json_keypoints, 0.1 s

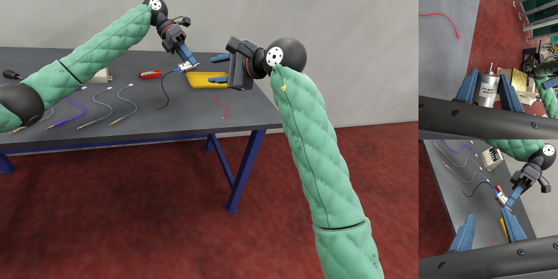R 851 -125 277, 33 82 -48, 57 23 79, 44. L 988 3 213, -14 -78 -61, -62 -41 67, 35. Camera 284 -295 543, 73 19 -66, 36 -92 13
{"right": {"points": [811.8, -222.5, 334.5, 833.0, -131.9, 252.2, 869.6, -117.3, 302.5]}, "left": {"points": [1004.6, 96.1, 286.2, 971.1, -8.9, 231.3, 1005.4, 14.0, 194.5]}}

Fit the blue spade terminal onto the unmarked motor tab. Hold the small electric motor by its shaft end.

{"right": {"points": [776.6, -243.1, 342.6, 800.0, -150.2, 262.4, 846.2, -143.2, 314.3]}, "left": {"points": [995.8, 105.3, 287.9, 961.3, 8.5, 221.9, 991.7, 27.4, 193.9]}}
